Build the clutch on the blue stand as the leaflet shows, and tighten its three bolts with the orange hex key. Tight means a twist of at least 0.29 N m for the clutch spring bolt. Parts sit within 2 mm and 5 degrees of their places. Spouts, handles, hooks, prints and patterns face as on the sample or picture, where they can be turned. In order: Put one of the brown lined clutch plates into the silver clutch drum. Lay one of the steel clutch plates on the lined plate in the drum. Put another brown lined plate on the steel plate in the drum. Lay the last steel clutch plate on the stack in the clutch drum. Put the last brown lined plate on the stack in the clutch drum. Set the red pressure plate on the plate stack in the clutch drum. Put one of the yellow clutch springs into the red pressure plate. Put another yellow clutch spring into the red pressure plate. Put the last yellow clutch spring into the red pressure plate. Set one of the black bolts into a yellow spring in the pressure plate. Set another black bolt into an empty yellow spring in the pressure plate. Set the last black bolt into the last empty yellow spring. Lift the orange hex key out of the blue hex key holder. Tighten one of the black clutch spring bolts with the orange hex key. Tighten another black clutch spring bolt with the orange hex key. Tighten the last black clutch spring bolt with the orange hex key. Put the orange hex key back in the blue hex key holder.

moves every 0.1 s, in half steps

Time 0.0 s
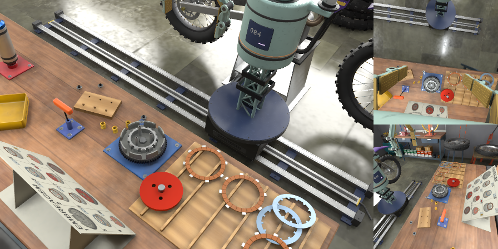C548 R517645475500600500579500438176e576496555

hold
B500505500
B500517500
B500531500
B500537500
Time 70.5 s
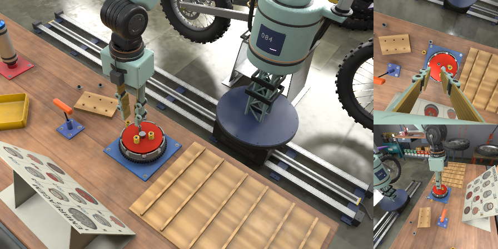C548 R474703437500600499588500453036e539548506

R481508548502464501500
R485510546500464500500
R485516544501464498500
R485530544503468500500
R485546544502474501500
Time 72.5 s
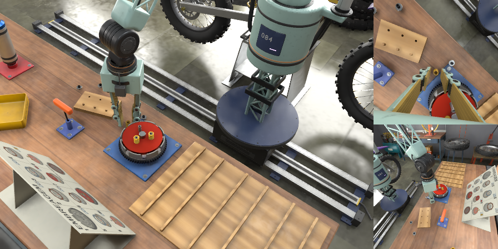C548 R467732457500600500600500494036e525559510

hold
R500500500500500500478
hold
hold
hold
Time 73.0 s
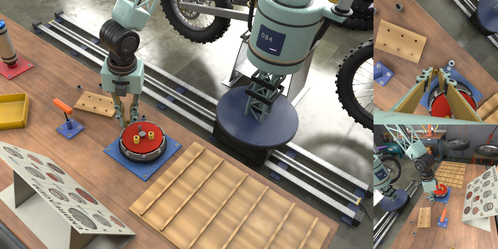C548 R467732457500600500600500494017e525559510

hold
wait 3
R500480500
R501456498500498500500
R506426489500494500500
R514416478500488500500
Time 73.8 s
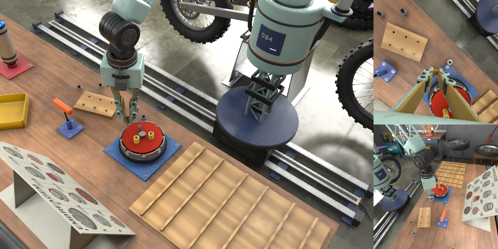C548 R467724457500600500600500495017e528554511

R526420462500478500500
R536434449501466498500
R539454442503462500500
R538466443503464500500
R534482448500474500500
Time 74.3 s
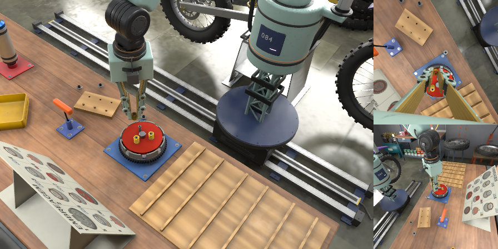C548 R475708445499600500598501522017e538546508

R527498458498486499500
R516506475
hold
R500500500498500499500
hold
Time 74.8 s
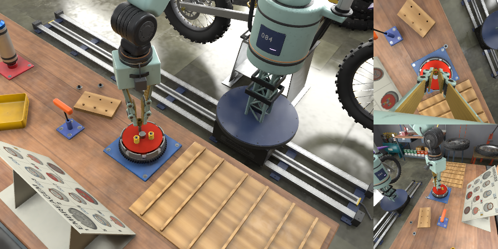C548 R479708439500600500596500528017e540547505

hold
R500504500
R500508500
R500512500
R500512500
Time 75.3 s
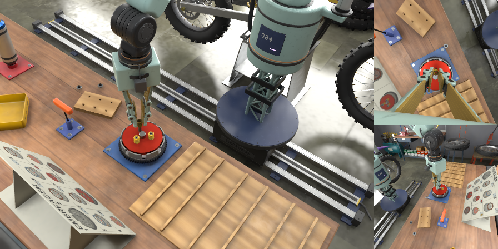C548 R479710439500600500596500528017e540548505

R500512500
R500514500
R500514500
R500512500
R500512500
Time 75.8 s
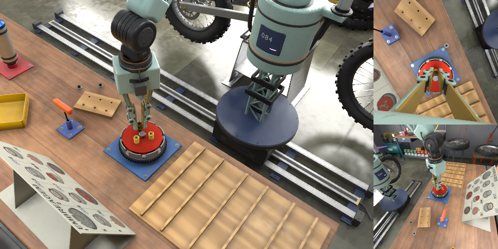C548 R479713439500600500596500528017e539550504

R500512500
R500512500
R500510500
R500506500
hold
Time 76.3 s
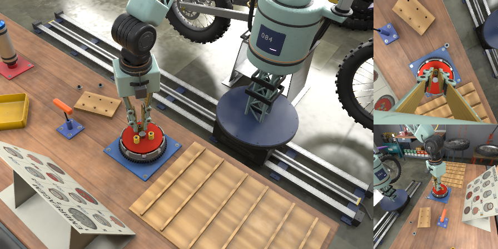C548 R479716439500600500596500528017e538552503

hold
hold
R500500500500500500512
hold
hold
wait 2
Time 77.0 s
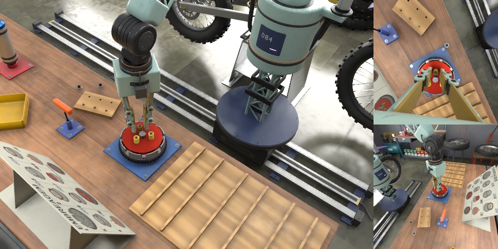C548 R479716439500600500596500528029e538551503

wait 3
R499480502
R495464506500500500511
R480456530
R462470557
R447494580
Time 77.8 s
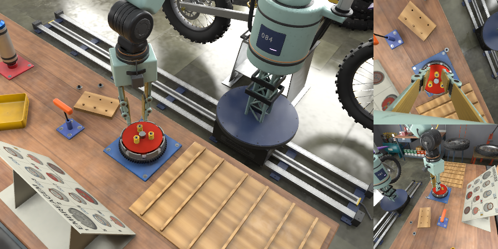C548 R475709444499600500596501528040e538546508

R443514590
R440530590
R440530590
R440528590
R440528590
